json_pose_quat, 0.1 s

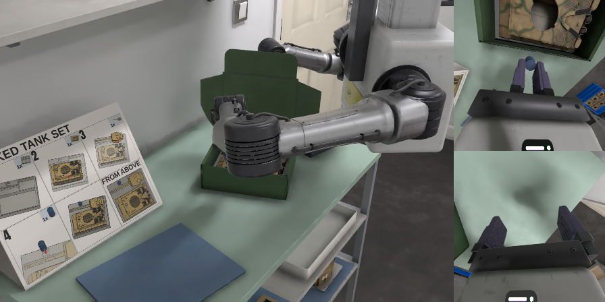R 304 -450 107, 33 0 -94, 0 -100 0, 94. L 396 1 134, -9 -32 -94, -96 28 0, 17. Base. Camera 481 1198 832, -5 -87 -49, -100 5 1
{"right": {"position": [0.304, -0.450, 0.107], "rotation": [0.001, 0.986, 0.001, 0.166], "gripper": 0.094}, "left": {"position": [0.396, 0.001, 0.134], "rotation": [0.135, 0.592, -0.788, 0.105], "gripper": 0.017}, "base": [0.000, 0.000, 0.000]}

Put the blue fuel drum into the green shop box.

{"right": {"rotation": [0.001, 0.986, 0.001, 0.165]}, "left": {"position": [0.377, -0.055, 0.145], "rotation": [0.137, 0.591, -0.788, 0.106], "gripper": 0.010}}
